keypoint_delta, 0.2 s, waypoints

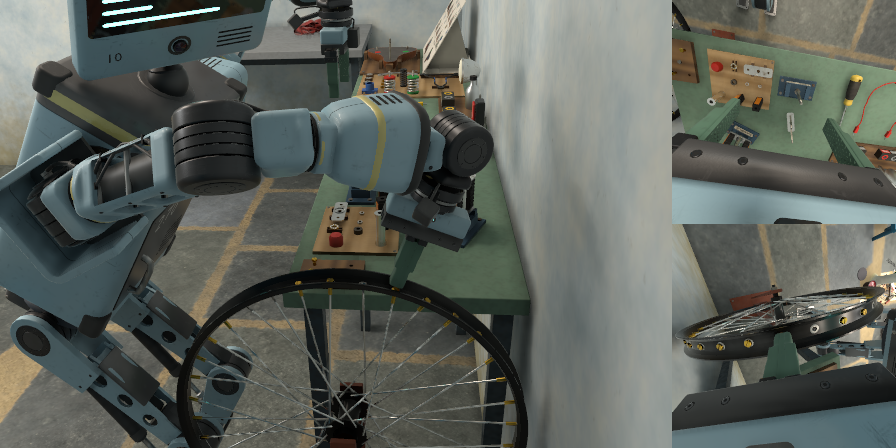R 64 489 749, -38 92 -8, -92 -37 9, 0. L -11 361 1307, 0 100 0, 19 0 98, 110. Base. Camera 1462, -2 47 88, 100 5 0

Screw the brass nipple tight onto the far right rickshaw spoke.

R500501500498500510502500490 L500501500 B500500500
